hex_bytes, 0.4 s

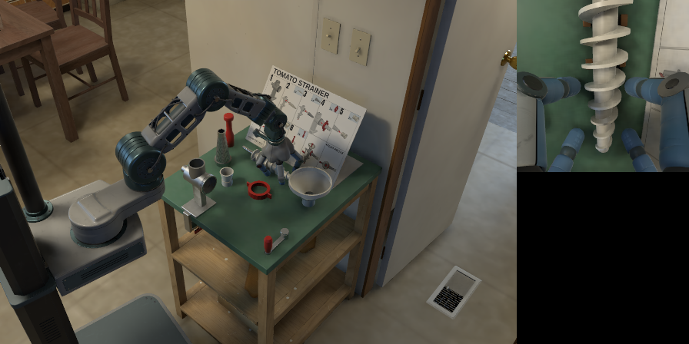R 85 1223 1412, 14 98 15, 99 -14 2, 77, tips 0 -48 157, 48 0 158, 0 48 158, -48 0 158. Base. Camera 2031, 0 66 75, 100 0 0

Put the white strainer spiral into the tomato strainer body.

7FC8058078008008009448008378037B88007FF8007B87FF83E8007FF800800800
